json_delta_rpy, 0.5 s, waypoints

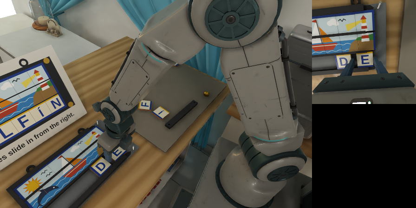R 444 93 25, 11 -2 -99, -13 -99 0, 57. Camera 189 395 626, 29 -66 -70, -87 -48 9

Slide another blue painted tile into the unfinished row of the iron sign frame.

{"arm": {"position": {"x": 12.6, "y": -53.7, "z": 40.6}, "rotation": {"roll": 0.0, "pitch": -0.1, "yaw": -10.0}, "grip": 0.56}}
